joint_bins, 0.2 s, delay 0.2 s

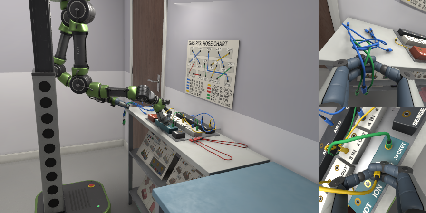R joints 26 -8 98 44 -44 91, 527 -394 895, 44 -31 -84, -80 -56 -21, 0, tips 0 -3 126, 12 1 126, -12 0 127. L joints -26 -26 94 113 -26 -6, 426 39 891, 90 -17 -40, -10 -98 19, 0, tips 0 4 129, 12 -2 131, -12 -3 130. Torso joints 744. Base. Camera -108 -1627 1334, 41 88 -24, 91 -41 3

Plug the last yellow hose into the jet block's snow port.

128 128 128 128 128 128 0 128 128 128 128 128 128 128 128 128 128 128 128 128 128 128 0 128 128 128 128 128 128 128 128 128 128 128 128 128
